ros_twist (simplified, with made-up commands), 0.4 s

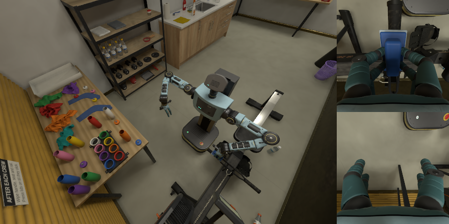R 328 -329 771, 0 0 -100, 0 100 0, 112, tips 19 -66 131, 19 66 131, -19 66 131, -19 -66 131. L 273 338 632, -1 0 -100, -100 0 1, 23, tips 19 20 130, 19 -19 131, -19 -20 131, -19 20 131. Base. Camera 789 264 1869, -36 -43 -83, -71 70 -5

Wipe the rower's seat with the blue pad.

right_twist: {linear: {x: 0.000, y: 0.000, z: 0.000}, angular: {x: 0.00, y: 0.00, z: 0.00}}
right_gripper: {position: 0.112}
right_thumb: {thumb_x: 0.000, thumb_y: 0.000, thumb_z: 0.000}
right_index: {index_x: 0.000, index_y: 0.000, index_z: 0.000}
right_middle: {middle_x: 0.000, middle_y: 0.000, middle_z: 0.000}
right_ring: {ring_x: 0.000, ring_y: 0.000, ring_z: 0.000}
left_twist: {linear: {x: -0.001, y: 0.000, z: -0.027}, angular: {x: 0.00, y: 0.00, z: 0.00}}
left_gripper: {position: 0.008}
left_thumb: {thumb_x: 0.000, thumb_y: 0.000, thumb_z: 0.000}
left_index: {index_x: 0.000, index_y: 0.000, index_z: 0.000}
left_middle: {middle_x: 0.000, middle_y: 0.000, middle_z: 0.000}
left_ring: {ring_x: 0.000, ring_y: 0.000, ring_z: 0.000}
cmd_vel: {linear: {x: 0.000, y: 0.000}, angular: {z: 0.000}}
